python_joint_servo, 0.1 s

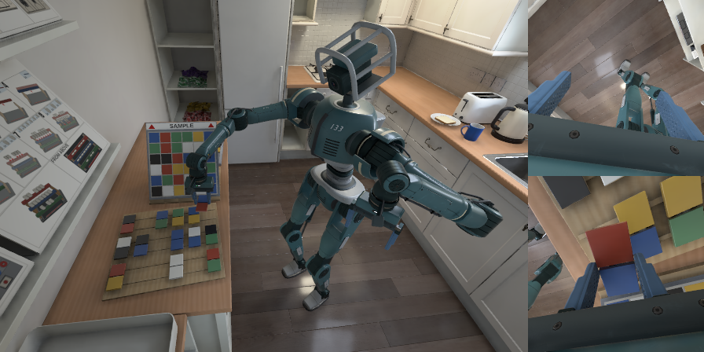R joints 82 20 -95 56 -91 80 -26, 593 -159 86, -1 0 -100, 89 -46 -1, 46. L joints 124 97 -96 128 -75 114 -125, 271 401 295, 0 0 -100, 34 -94 0, 110. Torso joints 473. Base. Camera 789 661 876, -41 -67 -62, -87 49 4
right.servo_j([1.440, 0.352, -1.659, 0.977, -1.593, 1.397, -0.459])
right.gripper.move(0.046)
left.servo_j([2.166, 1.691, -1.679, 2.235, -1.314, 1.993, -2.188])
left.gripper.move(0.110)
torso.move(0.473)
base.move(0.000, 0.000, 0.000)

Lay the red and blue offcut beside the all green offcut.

right.servo_j([1.521, 0.391, -1.630, 0.962, -1.557, 1.489, -0.314])
right.gripper.move(0.038)
left.servo_j([2.167, 1.691, -1.679, 2.237, -1.313, 1.994, -2.187])
